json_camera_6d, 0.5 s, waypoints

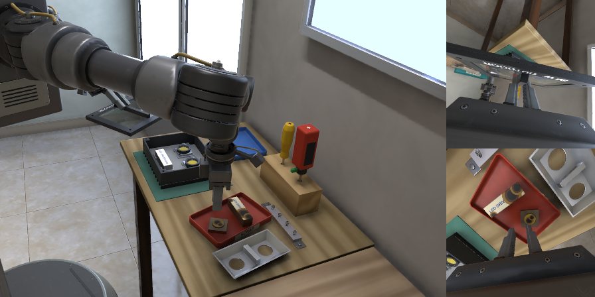R -15 126 968, -7 86 50, 5 51 -86, 22. L -309 -136 1258, 67 74 -4, 50 -40 77, 11. Base. Camera 658, 6 -86 -50
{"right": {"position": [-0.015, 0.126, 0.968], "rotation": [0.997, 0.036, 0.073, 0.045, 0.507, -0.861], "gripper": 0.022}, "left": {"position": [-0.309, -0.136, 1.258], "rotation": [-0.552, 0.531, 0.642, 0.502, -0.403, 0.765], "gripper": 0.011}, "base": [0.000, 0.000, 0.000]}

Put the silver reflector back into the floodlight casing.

{"right": {"position": [0.033, 0.169, 0.914], "rotation": [0.849, 0.314, -0.425, -0.524, 0.403, -0.750], "gripper": 0.022}, "left": {"position": [-0.309, -0.137, 1.257], "rotation": [-0.548, 0.535, 0.643, 0.502, -0.404, 0.765], "gripper": 0.000}, "base": [0.000, 0.000, 0.000]}
